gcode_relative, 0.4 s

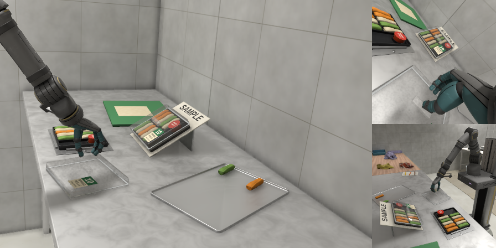R 502 79 74, 0 0 -100, 97 23 0, 26, tips 13 20 105, 18 59 105, 4 59 105. Base. Camera 295 -963 510, 42 86 -30, 91 -41 9

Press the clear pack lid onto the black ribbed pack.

G91 G1 X0.5 Y-4.8 Z-4.4 A0.0 B0.0 C0.0 S25.6
